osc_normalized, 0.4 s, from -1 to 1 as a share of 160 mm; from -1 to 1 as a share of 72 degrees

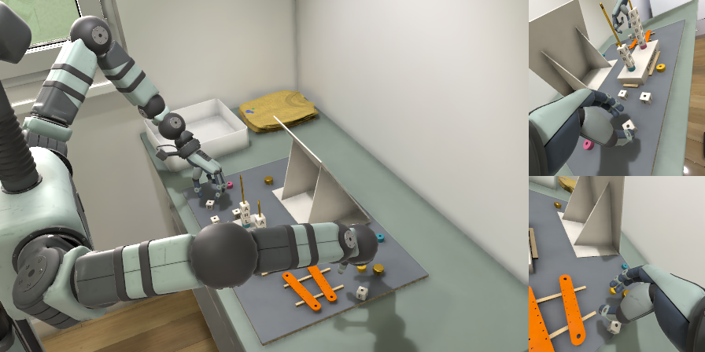R 606 -201 838, -16 26 -95, 85 53 0, 33, tips 13 16 104, 20 62 106, 5 62 105, -8 34 55. L 430 198 814, -18 -25 -95, -82 58 0, 33, tips 12 -16 104, 20 -62 105, 5 -62 106, -9 -34 55. Base. Camera 187 -862 1629, 29 76 -58, 91 -40 -7

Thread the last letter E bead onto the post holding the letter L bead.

[0.077, -0.241, -0.136, 0.002, 0.003, 0.065, 0.17, 0.000, 0.000, 0.000, 0.000, 0.000, 0.000, 0.000, 0.000, 0.000, 0.000, 0.000, 0.000, 0.000, -0.002, 0.000, 0.000, 0.000, 0.000, 0.16, 0.000, 0.000, 0.000, 0.000, 0.000, 0.000, 0.000, 0.000, 0.000, 0.000, 0.000, 0.000, 0.000, 0.000, 0.000]
